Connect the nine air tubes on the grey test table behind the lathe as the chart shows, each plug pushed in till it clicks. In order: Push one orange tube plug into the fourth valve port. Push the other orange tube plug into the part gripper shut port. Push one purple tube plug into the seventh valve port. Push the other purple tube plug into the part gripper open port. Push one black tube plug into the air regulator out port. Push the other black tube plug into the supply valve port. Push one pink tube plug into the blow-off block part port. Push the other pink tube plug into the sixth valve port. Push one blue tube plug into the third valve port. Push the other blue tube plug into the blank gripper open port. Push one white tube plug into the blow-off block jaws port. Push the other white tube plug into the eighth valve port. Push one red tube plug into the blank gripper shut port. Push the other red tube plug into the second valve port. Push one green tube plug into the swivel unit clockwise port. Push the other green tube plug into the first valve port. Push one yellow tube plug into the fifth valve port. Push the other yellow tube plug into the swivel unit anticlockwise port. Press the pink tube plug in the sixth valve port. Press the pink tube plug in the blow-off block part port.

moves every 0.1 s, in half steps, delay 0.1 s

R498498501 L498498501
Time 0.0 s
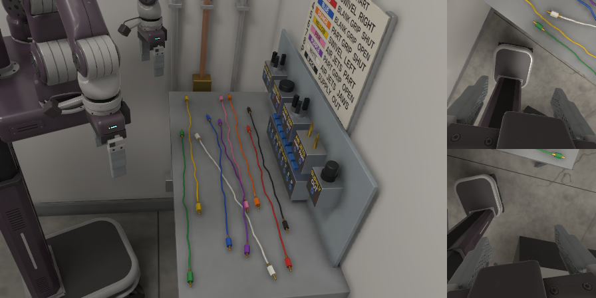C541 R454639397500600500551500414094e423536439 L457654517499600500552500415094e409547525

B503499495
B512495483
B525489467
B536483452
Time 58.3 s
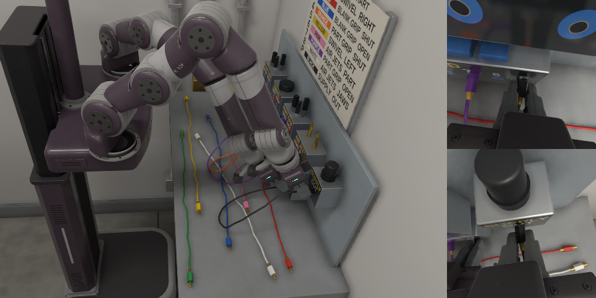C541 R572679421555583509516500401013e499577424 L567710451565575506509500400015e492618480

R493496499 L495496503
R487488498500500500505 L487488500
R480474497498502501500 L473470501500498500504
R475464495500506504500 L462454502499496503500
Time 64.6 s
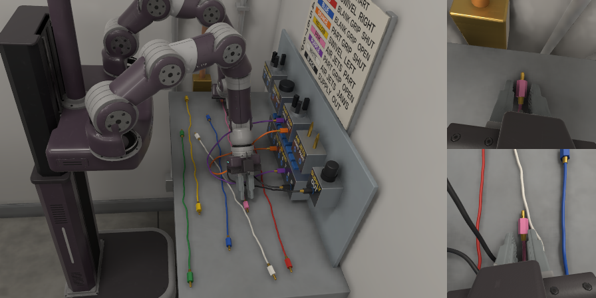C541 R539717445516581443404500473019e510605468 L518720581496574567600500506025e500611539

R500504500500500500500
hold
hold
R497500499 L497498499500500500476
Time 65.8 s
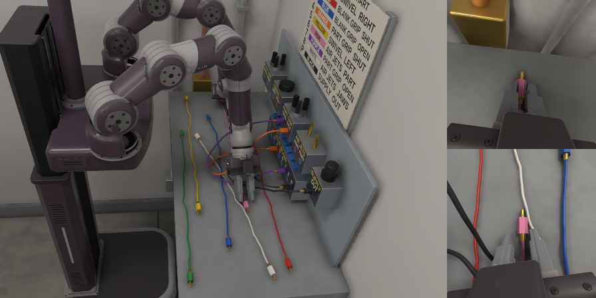C541 R539719445516581443404500473025e510607468 L518720581495574567600500506015e500611539

R500500491
R500500482
R501500477
R501500477
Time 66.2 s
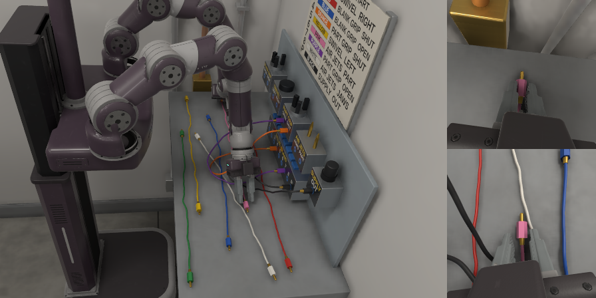C541 R539719443516581443404500473025e511607467 L518720581496574567600500506015e500611539

R500500484
R501500493
R501500497500500500474
R499500498
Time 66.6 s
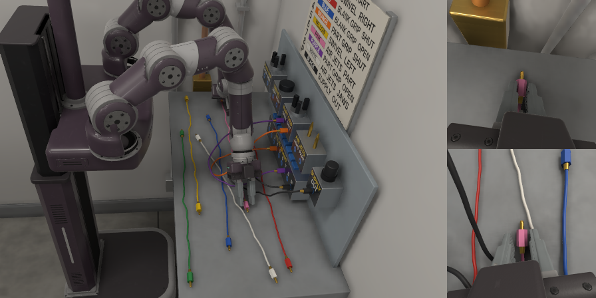C541 R539719441516581443404500473025e511607465 L518720581496574567600500506015e500611539

hold
hold
hold
hold
R492488498 L497484499
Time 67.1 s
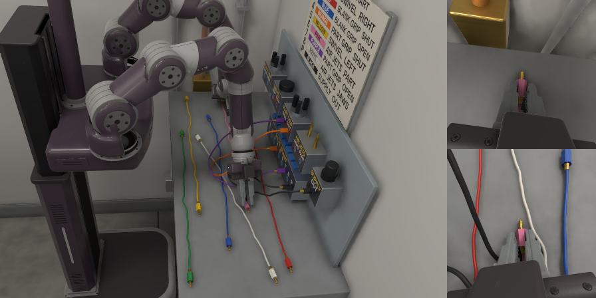C541 R539719441516581443404500473014e511607465 L518720581496574567600500506015e500611539

R483472498502500499500 L495470498
R466454496503498501500 L492450498497502499500
R448446492505496502500 L487438498494504501500
R427448491506494503500 L485442497491506500500
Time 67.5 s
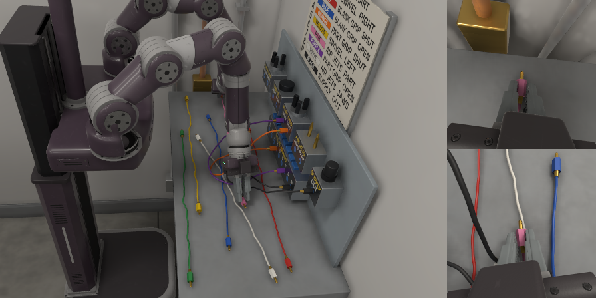C541 R535712440516582445404500472014e509601464 L518713581497575566600500505015e497606539

R413458490506494503500 L481456494491508500500
R403468488506492503500 L482468492492510502500
R402472487507490505500 L484472488492512502500
R419466489510484506500e408460459 L490464473490518503500e487480498
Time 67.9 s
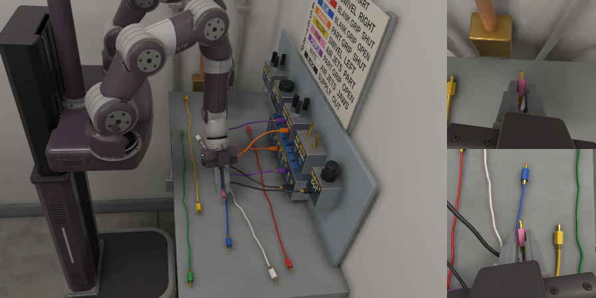C541 R517704439519585450406501466014e498589462 L514705580500579561600501498015e491595540

R445456491511480508500e416450450 L498454458486524503500e470444487
R475444491512474510500e427442444 L510442442484530504500e458436477
R499436494514470509500 L518434432485532506500
R513436495513468507500 L522436422485536506500
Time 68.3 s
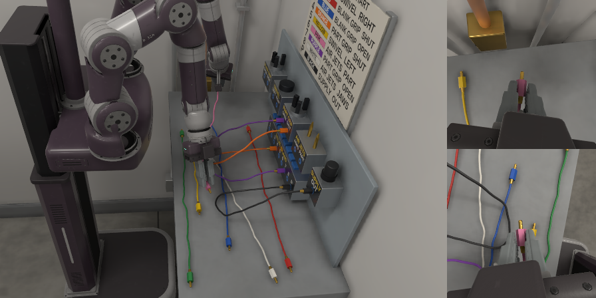C541 R508695437522589461413500451014e480579453 L515694571509585552598502480015e484584537

R522440495510466506500 L521446416485538506500
R533450498507466505500 L518462406488538507500
R543462500506466506500 L518478398490538507500
R553472501505464504500 L517492389492538506500
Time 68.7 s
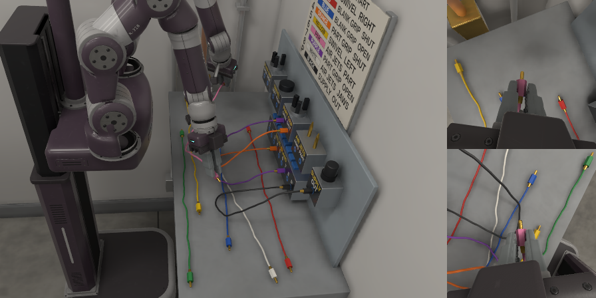C541 R513683436525593473427500431014e472568444 L519685553518589541589503455015e476573530

R556476504504464503500 L517500384494540506500
R556476504502464499500 L516502382497540504500
R556476504501464497500 L515502381498540501500
R555476505500464496500 L513500380500540500500
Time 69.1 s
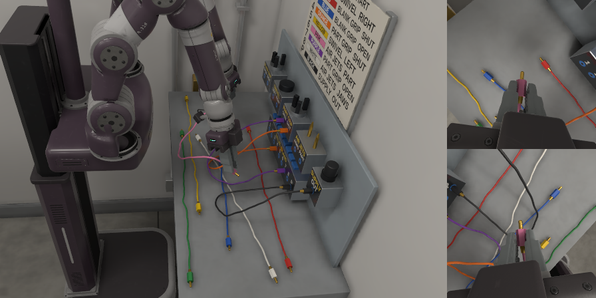C541 R525679437529594482447500415014e475564441 L523684529525591534573505432015e474572520

R555476505497466495500 L513500380504540498500
R553474506498466492500 L514500382504540495500
R552474504497464490500 L512502382505540493500e496514441
R552474504498464488500 L510500383507540492500e496516441
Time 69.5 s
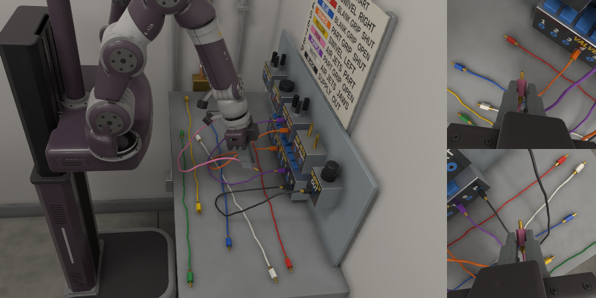C541 R536674438536593489470500404014e478563440 L526684505536589528551507414015e473574508

R550474505500466487500 L511498385508538489500e492516443
R547476507499468485500 L511500390507536487500e492522443
R547476507500470484500 L512502396508536485500
R540484506500474484500 L525516419508532485500
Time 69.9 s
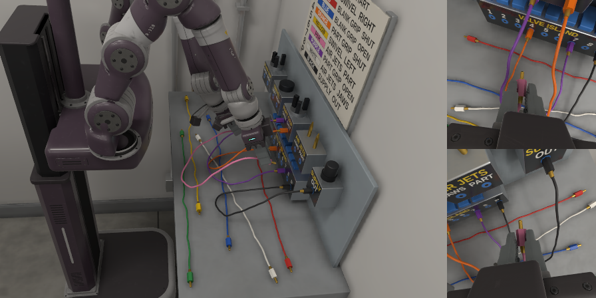C541 R547670439546589498494500400014e480563437 L528685482549584523528509404015e472577496

R532490505501478486500 L541532444506526486500
R521500505500482487500 L559552475502520487500
R514508506501488488500 L571564501502514487500
R510512506500492491500 L575570512501512488500
